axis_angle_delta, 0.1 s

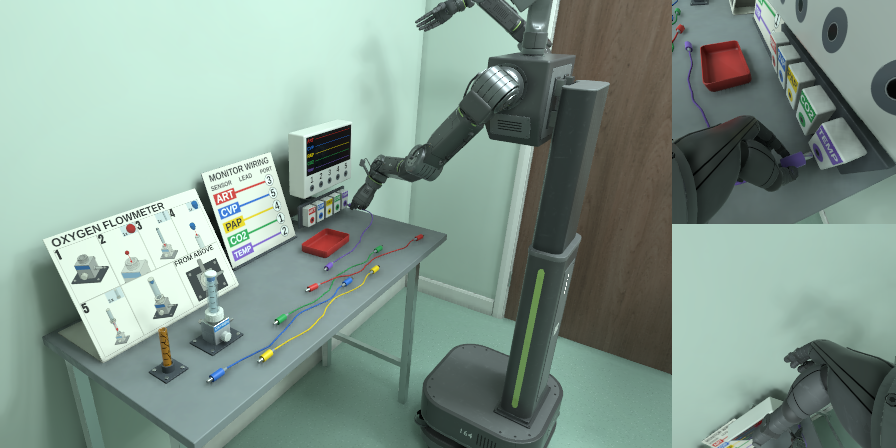R 523 -225 710, 29 90 -34, 82 -41 -40, 81, tips 13 -10 103, 18 89 104, 3 90 105, -11 90 102, -24 88 86. L 605 74 46, 57 -32 -76, 6 -90 42, 4, tips 13 -28 104, 13 -52 105, 5 -38 53, -9 -36 47, -18 -35 43. Base. Camera -407 1519 736, 55 -73 -40, -79 -61 1

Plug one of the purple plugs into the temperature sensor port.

right position: 0.0 0.0 0.0; rotation: -0.67 -0.74 0.04 0.1
left position: 0.1 0.0 0.2; gripper: 0.0; thumb: 0.2 -1.3 -0.4; index: 0.2 1.4 -0.5; middle: 0.0 0.0 0.0; ring: 0.0 0.0 0.0; little: 0.0 0.0 0.0
